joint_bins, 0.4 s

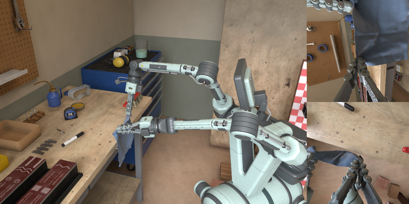R joints 144 -16 120 88 48 78 -15, 543 -407 277, 21 -1 -98, -65 -75 -13, 2. L joints 127 -3 -119 91 27 -31 -149, 635 -279 267, 71 -66 -25, -25 9 -96, 1. Torso joints 247. Camera 979 731 926, -40 -80 -44, -89 45 0

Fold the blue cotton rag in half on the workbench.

120 143 127 105 127 132 127 1 127 116 125 110 136 131 126 0 128
